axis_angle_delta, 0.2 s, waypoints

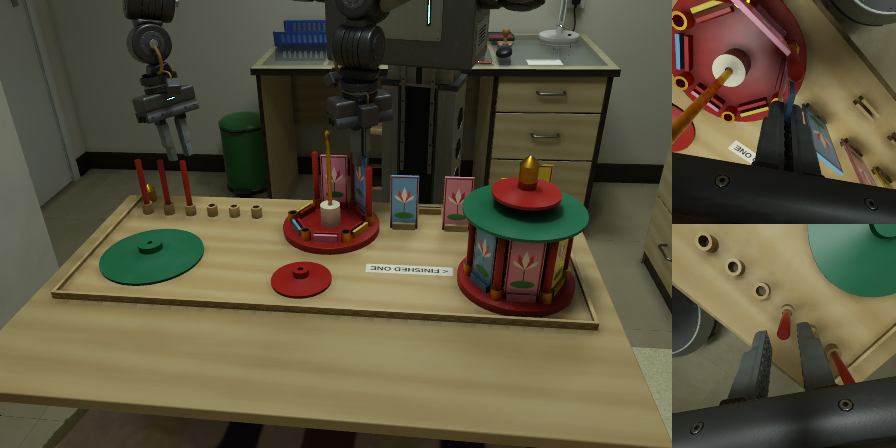R 593 -289 145, 7 19 -98, 94 -35 0, 24. L 502 59 143, 0 0 -100, -72 69 0, 3. Base. Camera 1472 455 595, -79 -37 -49, -40 91 -4

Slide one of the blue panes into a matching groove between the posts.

right position: 0.0 0.0 -0.2
left position: 0.0 0.0 0.0; rotation: 0.04 0.06 -1.00 0.3; gripper: 0.0
